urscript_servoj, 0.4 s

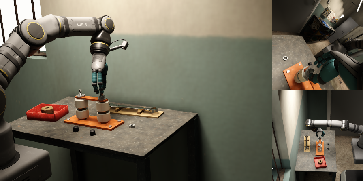R joints -15 58 -37 47 13 114 149, 505 -44 928, 0 0 -100, -96 -29 0, 30, tips 13 18 104, 20 61 105, 5 61 106. Torso joints 493. Base. Camera -609 -860 1319, 82 50 -28, 51 -86 -6
servoj([-0.2677, 1.0110, -0.6461, 0.8279, 0.2233, 1.9944, 2.6065])
rq_move(159)
set_thumb([0.013, 0.018, 0.104])
set_index([0.020, 0.061, 0.105])
set_middle([0.005, 0.061, 0.106])
set_torso([0.493])
set_base([0.000, 0.000, 0.0000])

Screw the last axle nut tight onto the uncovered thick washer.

servoj([-0.4185, 0.8329, -0.6587, 1.1142, -0.0498, 1.7028, 2.1741])
rq_move(160)
set_thumb([0.012, 0.018, 0.104])
set_index([0.020, 0.060, 0.105])
